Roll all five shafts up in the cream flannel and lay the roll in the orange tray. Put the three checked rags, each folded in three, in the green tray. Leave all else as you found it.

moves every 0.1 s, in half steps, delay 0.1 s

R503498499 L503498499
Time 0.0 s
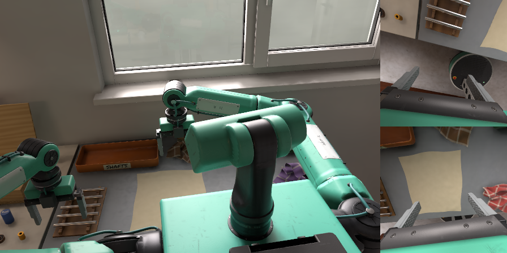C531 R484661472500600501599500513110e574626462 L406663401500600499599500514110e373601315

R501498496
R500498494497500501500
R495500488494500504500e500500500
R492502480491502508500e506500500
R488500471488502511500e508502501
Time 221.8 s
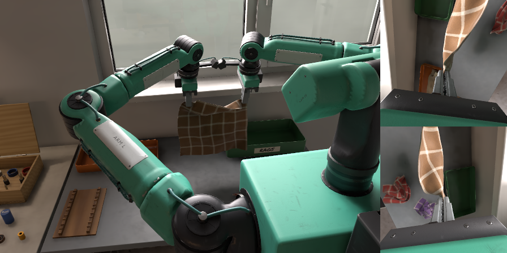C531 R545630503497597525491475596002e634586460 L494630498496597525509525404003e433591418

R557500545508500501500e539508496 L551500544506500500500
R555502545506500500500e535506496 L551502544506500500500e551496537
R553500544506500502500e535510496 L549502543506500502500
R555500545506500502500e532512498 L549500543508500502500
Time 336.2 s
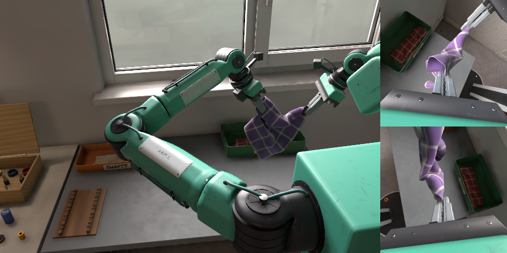C531 R593633485451586516505485599002e694552431 L554630480554584511540487409002e455611421

R504452499495494469500e469492511 L506528500509512480500
R504452499495494469500e468494515 L504528499509512478500
R504452499495494471500e464496516 L505532497509510480500
R504448499495494471500e461496517 L505534497509510480500
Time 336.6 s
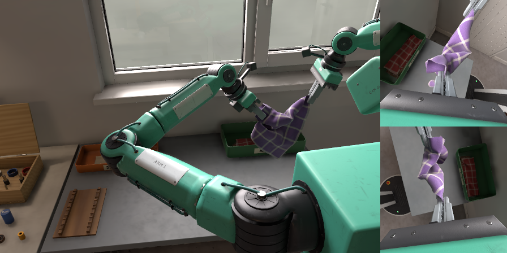C531 R594623486472595510497489599002e688549433 L555636480567574511529488405002e451621418

R505448497496494472500e459498516 L506530500510510480500
R503458499497496476500e464500516 L504524499510508482500
R503470499497498484500e470502514 L503516499506506487500
Re484502510 L503506499
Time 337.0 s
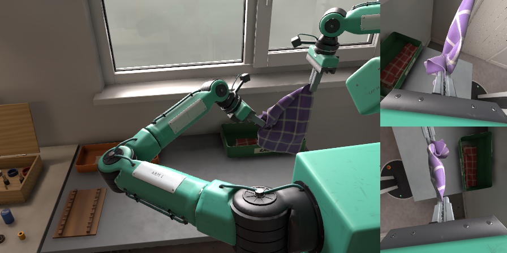C531 R594613486490599506492493599002e681548435 L556643480577563511522490403002e449631413

R503494497501500498500
L503498497500500500500
hold
hold
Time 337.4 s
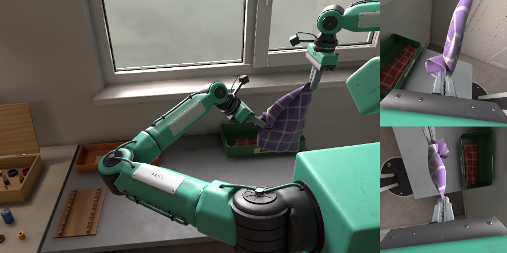C531 R595612486492600506492493599002e679548436 L556643480578562511521491403002e449632413

hold
R504498499
R506498500
hold
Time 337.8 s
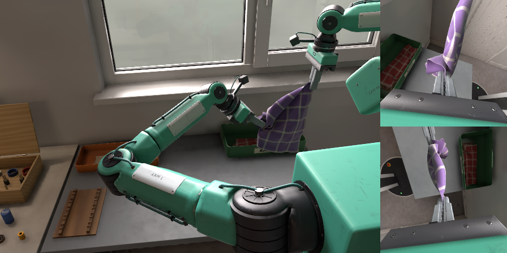C531 R595612486492600506492493599002e679548436 L556643480578561511521490403002e449633412

hold
hold
hold
hold
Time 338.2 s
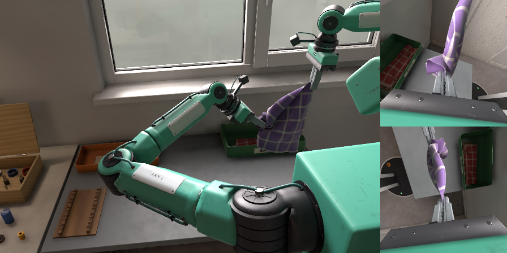C531 R595612486492600506492493599002e679548436 L556643480578561511521490403002e449633412

hold
hold
hold
R501494498497500495500 L507502498503502499514
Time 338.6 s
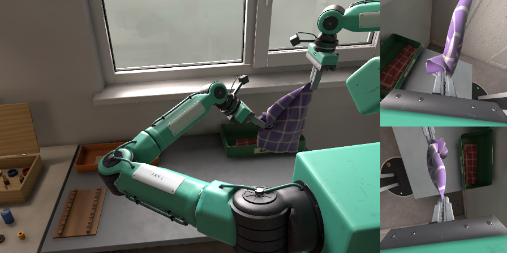C531 R595612486492600506492493599002e679548436 L556643480578561511521490403002e449633412

R499492497495500488500 L513506500504502495540
R495490496495500482500 L515514500507504490500
R495488496495498477500 L515518500509506486525
R495490496496498480500 L513520500509504484500
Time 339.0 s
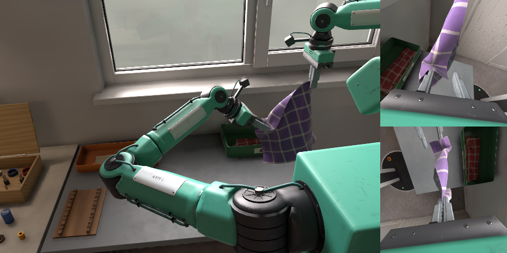C531 R594611486502600503492497600002e674547437 L559646481582557511518493402050e449635412

R497494497499500485500e467504512 L509524499510502482500
R499496497501500490500 L503528497508502482500
R499498497501500492500e485512514 L501530498507502479500
R499498497500500494500 L496536499507502479500
